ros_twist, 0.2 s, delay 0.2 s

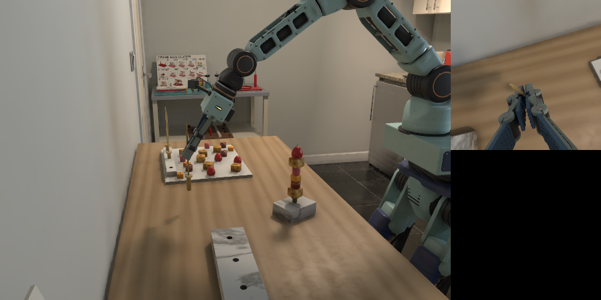R 747 15 174, 53 -1 -85, -1 -100 0, 3. Base. Camera 796 1021 504, -14 -94 -31, -99 15 -1

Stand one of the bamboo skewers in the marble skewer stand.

twist: {linear: {x: -0.044, y: 0.263, z: -0.004}, angular: {x: 0.00, y: 0.00, z: 0.00}}
gripper: {position: 0.000}
cmd_vel: {linear: {x: 0.000, y: 0.000}, angular: {z: 0.00}}
